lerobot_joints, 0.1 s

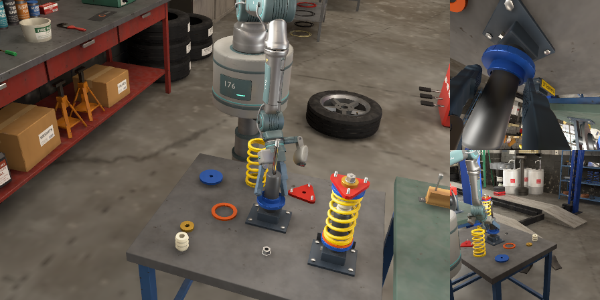R joints -35 71 106 -8 -39 0, 530 378 111, 50 46 -74, -68 73 0, 74. Torso joints 343. Base. Camera 1631 728 972, -76 -39 -53, -48 88 3
{"j1.pos": -35.0, "j2.pos": 70.6, "j3.pos": 106.1, "j4.pos": -8.3, "j5.pos": -39.3, "j6.pos": 0.5, "grip.pos": 82, "t1.pos": 343.1, "forward.pos": 0.0, "left.pos": 0.0, "turn_left.pos": 0.0}

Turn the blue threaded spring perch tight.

{"j1.pos": -28.3, "j2.pos": 70.9, "j3.pos": 104.5, "j4.pos": -36.3, "j5.pos": -39.3, "j6.pos": 4.3, "grip.pos": 82, "t1.pos": 343.1, "forward.pos": 0.0, "left.pos": -0.1, "turn_left.pos": 0.0}
